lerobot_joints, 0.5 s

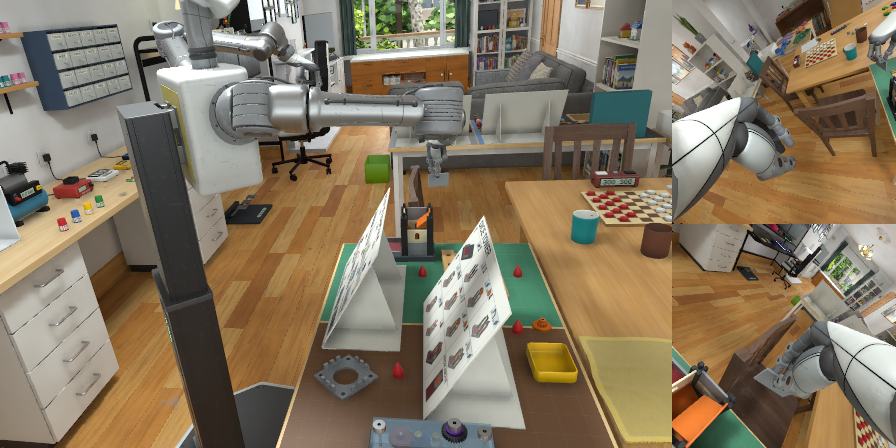R joints 75 43 -83 90 85 -33 -7, 718 -37 256, 9 5 -99, 37 92 8, 0, tips 17 43 135, 26 58 135, 7 59 135, -11 46 60. L joints 67 112 -61 140 79 -53 52, 499 397 489, 0 0 -100, -100 10 0, 12, tips 16 -37 134, 26 -65 136, 7 -65 135, -11 -44 71. Torso joints 861. Base. Camera -232 -1239 769, 40 82 -40, 88 -46 -8
{"right_j1.pos": 75.4, "right_j2.pos": 42.9, "right_j3.pos": -83.3, "right_j4.pos": 90.3, "right_j5.pos": 85.5, "right_j6.pos": -33.0, "right_j7.pos": -6.9, "right_grip.pos": 0, "right_thumb_x.pos": 17.2, "right_thumb_y.pos": 42.7, "right_thumb_z.pos": 134.6, "right_index_x.pos": 26.1, "right_index_y.pos": 57.9, "right_index_z.pos": 135.5, "right_middle_x.pos": 6.7, "right_middle_y.pos": 58.7, "right_middle_z.pos": 135.0, "right_ring_x.pos": -10.7, "right_ring_y.pos": 46.5, "right_ring_z.pos": 59.9, "left_j1.pos": 67.2, "left_j2.pos": 112.2, "left_j3.pos": -61.4, "left_j4.pos": 140.2, "left_j5.pos": 79.0, "left_j6.pos": -53.2, "left_j7.pos": 51.6, "left_grip.pos": 12, "left_thumb_x.pos": 16.2, "left_thumb_y.pos": -36.5, "left_thumb_z.pos": 134.1, "left_index_x.pos": 25.9, "left_index_y.pos": -65.1, "left_index_z.pos": 135.5, "left_middle_x.pos": 7.0, "left_middle_y.pos": -64.8, "left_middle_z.pos": 135.3, "left_ring_x.pos": -10.6, "left_ring_y.pos": -43.6, "left_ring_z.pos": 71.1, "t1.pos": 861.5, "forward.pos": 0.0, "left.pos": 0.0, "turn_left.pos": 0.0}

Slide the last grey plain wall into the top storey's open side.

{"right_j1.pos": 75.3, "right_j2.pos": 42.6, "right_j3.pos": -83.1, "right_j4.pos": 89.4, "right_j5.pos": 86.4, "right_j6.pos": -33.1, "right_j7.pos": -8.0, "right_grip.pos": 0, "right_thumb_x.pos": 15.2, "right_thumb_y.pos": 54.9, "right_thumb_z.pos": 130.6, "right_index_x.pos": 23.9, "right_index_y.pos": 51.4, "right_index_z.pos": 133.4, "right_middle_x.pos": 6.5, "right_middle_y.pos": 52.8, "right_middle_z.pos": 132.1, "right_ring_x.pos": -10.6, "right_ring_y.pos": 45.6, "right_ring_z.pos": 60.5, "left_j1.pos": 67.2, "left_j2.pos": 111.4, "left_j3.pos": -61.3, "left_j4.pos": 139.8, "left_j5.pos": 78.7, "left_j6.pos": -53.7, "left_j7.pos": 51.7, "left_grip.pos": 12, "left_thumb_x.pos": 16.3, "left_thumb_y.pos": -36.5, "left_thumb_z.pos": 134.2, "left_index_x.pos": 25.9, "left_index_y.pos": -65.2, "left_index_z.pos": 135.5, "left_middle_x.pos": 7.0, "left_middle_y.pos": -64.4, "left_middle_z.pos": 135.3, "left_ring_x.pos": -10.6, "left_ring_y.pos": -43.8, "left_ring_z.pos": 70.8, "t1.pos": 861.5, "forward.pos": -86.8, "left.pos": 82.8, "turn_left.pos": -10.3}
